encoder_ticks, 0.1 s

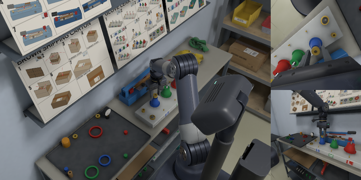R joints 33 40 83 0 57 170, 462 -257 964, 0 0 -100, 38 93 0, 39. Torso joints 541. Base. Camera -157 665 2114, 45 -54 -71, -77 -64 0
2418,2501,2991,2047,2701,3978,39,541,0,0,2048

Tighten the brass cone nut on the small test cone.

2419,2501,2992,2047,2700,3898,39,541,0,0,2048
